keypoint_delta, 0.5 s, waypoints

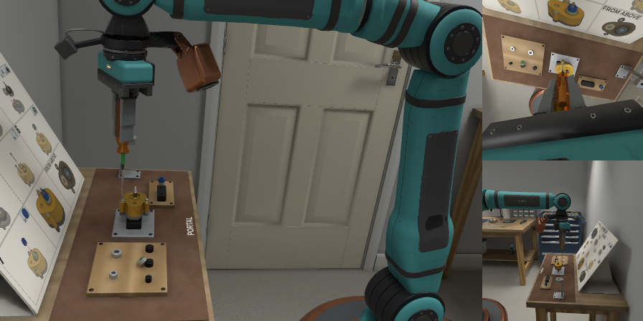R -165 255 725, 0 100 0, -57 0 82, 19. Camera 433, 4 36 93, 99 -11 0

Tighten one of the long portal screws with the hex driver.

R501499498498500539503500465
